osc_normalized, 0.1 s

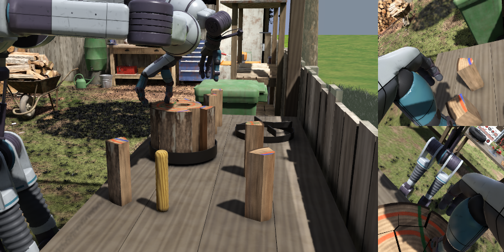R 476 143 1067, 1 0 -100, -99 -14 -1, 60, tips 17 20 153, 30 103 154, 6 98 154. L 701 426 1116, 0 0 -100, 34 -94 0, 85, tips 21 -5 154, 30 -111 155, 6 -111 154. Base. Camera 563 -1286 1344, 2 97 -26, 100 -2 -1

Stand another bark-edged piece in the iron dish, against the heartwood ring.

[0.005, -0.002, 0.050, 0.000, 0.000, -0.007, -0.12, 0.013, -0.026, 0.000, 0.000, 0.007, 0.000, 0.000, 0.019, 0.000, 0.000, 0.000, -0.047, 0.000, 0.000, 0.035, -0.38, 0.000, -0.015, 0.000, 0.000, 0.013, 0.000, 0.000, 0.016, 0.000, 0.000, 0.000, 0.000]
